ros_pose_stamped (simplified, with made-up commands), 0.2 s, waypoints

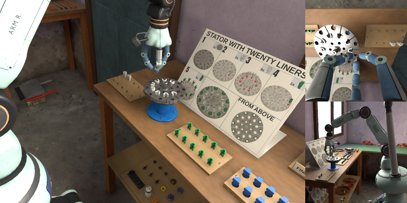R 488 74 164, 1 -1 -100, 47 88 0, 18, tips 0 -17 146, 15 9 147, -14 9 146. Base. Camera 16 -510 568, 50 62 -60, 81 -59 7
pose: {position: {x: 0.4885, y: 0.0736, z: 0.1639}, orientation: {x: 0.242, y: 0.970, z: -0.004, w: 0.005}}
gripper: {position: 0.0184}
thumb: {thumb_x: 0.0000, thumb_y: -0.0172, thumb_z: 0.1461}
index: {index_x: 0.0153, index_y: 0.0086, index_z: 0.1470}
middle: {middle_x: -0.0145, middle_y: 0.0086, middle_z: 0.1460}
base: {forward: 0.0000, left: 0.0000, turn_left: 0.000}

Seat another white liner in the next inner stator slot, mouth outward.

pose: {position: {x: 0.4893, y: 0.1317, z: 0.1559}, orientation: {x: 0.415, y: 0.910, z: 0.001, w: 0.001}}
gripper: {position: 0.0188}
thumb: {thumb_x: 0.0000, thumb_y: -0.0173, thumb_z: 0.1461}
index: {index_x: 0.0149, index_y: 0.0083, index_z: 0.1465}
middle: {middle_x: -0.0143, middle_y: 0.0088, middle_z: 0.1460}
base: {forward: -0.0001, left: 0.0002, turn_left: 0.000}
